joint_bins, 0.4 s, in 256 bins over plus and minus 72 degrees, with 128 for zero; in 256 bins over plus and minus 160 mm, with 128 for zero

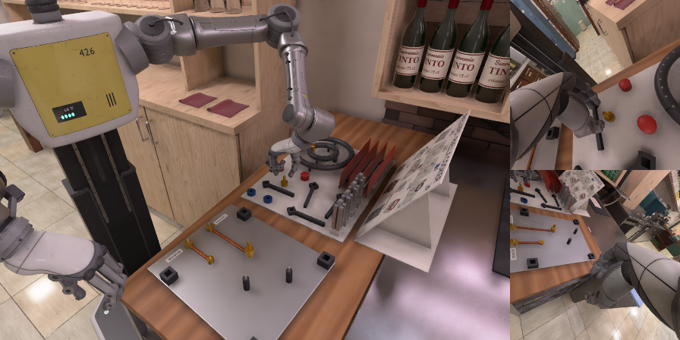R joints 47 65 -50 130 64 -61 22, 564 -174 221, 0 -1 -100, 64 77 0, 38, tips 14 24 134, 25 78 135, 6 78 135, -11 78 131. L joints 56 82 -84 109 114 -79 -128, 401 446 69, 1 0 -100, 93 36 1, 32, tips 15 -26 134, 25 -75 135, 7 -75 136, -11 -43 71. Torso joints 864. Base. Camera 990 -165 676, -63 52 -58, 66 75 -5

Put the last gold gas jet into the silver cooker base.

128 128 128 128 128 128 128 94 128 128 128 128 128 128 128 128 128 128 128 128 126 128 128 127 127 130 127 80 128 128 128 128 128 128 128 128 128 128 128 128 128 128 128 128
